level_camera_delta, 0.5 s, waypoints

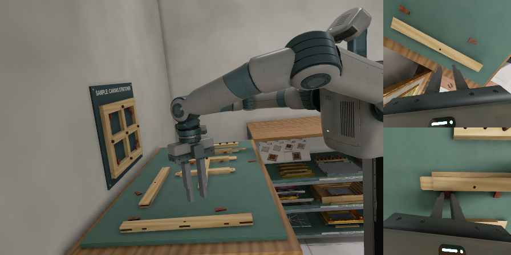R -15 441 1592, 0 100 0, 97 0 -25, 19. L -25 340 776, 0 100 0, 86 0 51, 33. Base. Camera 1314, -2 17 98, 99 12 0

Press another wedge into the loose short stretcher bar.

R502502517500500500481 L500500499500500500500 B500500501
